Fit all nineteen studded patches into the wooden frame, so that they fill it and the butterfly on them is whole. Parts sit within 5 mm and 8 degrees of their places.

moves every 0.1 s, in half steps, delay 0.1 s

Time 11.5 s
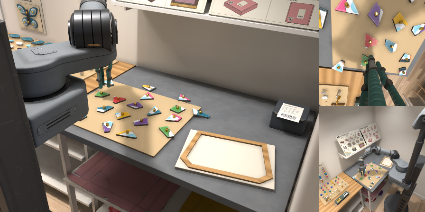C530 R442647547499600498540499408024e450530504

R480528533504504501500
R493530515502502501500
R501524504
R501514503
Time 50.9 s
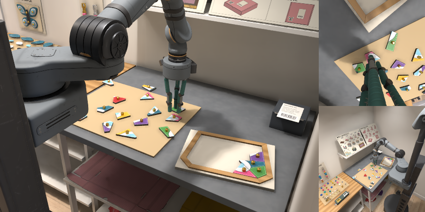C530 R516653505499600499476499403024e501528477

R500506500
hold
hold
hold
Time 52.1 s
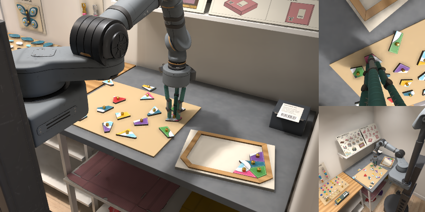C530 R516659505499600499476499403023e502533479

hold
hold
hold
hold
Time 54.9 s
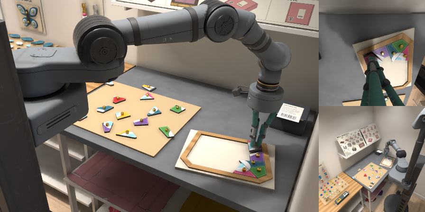C530 R581655457498600500516500401011e535549440

hold
R499500502
hold
R499504502500506500500
R499506502500510500500
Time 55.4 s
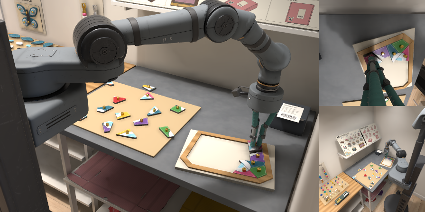C530 R581655457499600500516500401011e535549440

R499506502
R500508500
R500508500
R502508501
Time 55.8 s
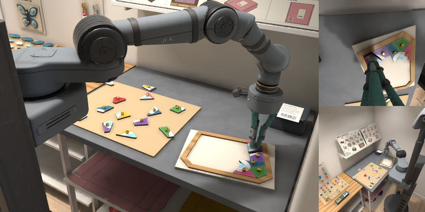C530 R581657457498600500512500401011e535550441

R506504502
R508502501
R506502500
R502504501
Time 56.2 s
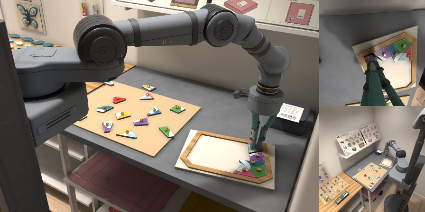C530 R582658458498600500512500401011e535552441

hold
hold
hold
R500500500500500500510
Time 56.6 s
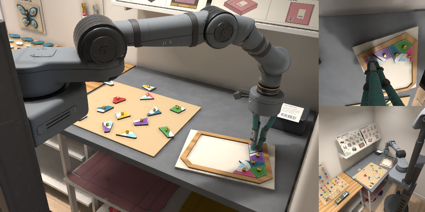C530 R582658457498600500512500401011e535553441

R500500500500500500508
hold
hold
R500492500
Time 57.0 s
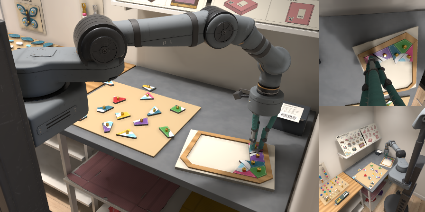C530 R582658458498600500512500401019e535553441

R498478499
R487464502
R468460508500496500500
R440466516500490500505e474428502
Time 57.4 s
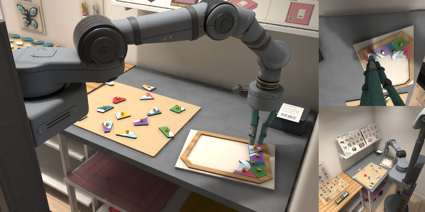C530 R580653458499600500512500401019e535548441

R410478525497484501500e459428509
R387488528497482501500
R376496530497480503500
R373502531496480505500
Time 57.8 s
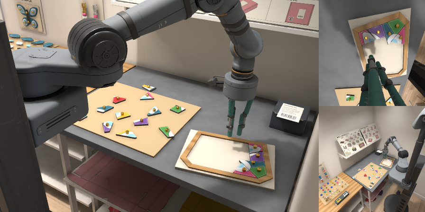C530 R560648463500600498524499403024e526532443

R373504531496480505500
R376502530497480503500
R373500531497480503500
R372500531496480505500
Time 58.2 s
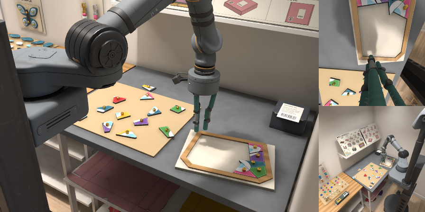C530 R532648470499600496539496408024e514522452

R373502531496480505500
R375502532496480505500e426488545
R375502532498480506500
R373502531499480504500
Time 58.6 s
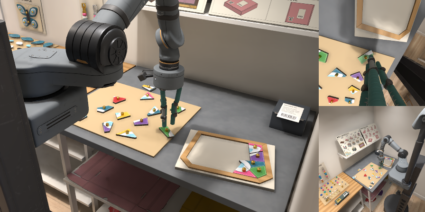C530 R505648478499600493553495415024e498518463

R375502532497480503500
R375500532496480505500
R373500531496480505500
R378502531496480505500
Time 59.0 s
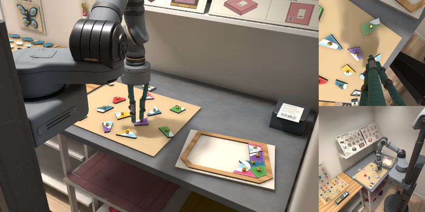C530 R477648484498600491565494425024e479517474

R389504528498482506500
R414510524499486504500
R446520516499492504500
R472526509499496504500
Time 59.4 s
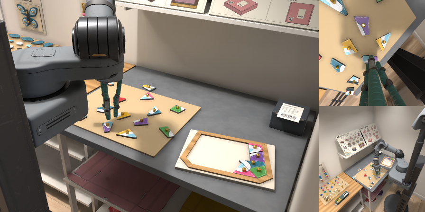C530 R456650490498599489574494433024e460518482

R490524505
R499516502
R502506501
hold
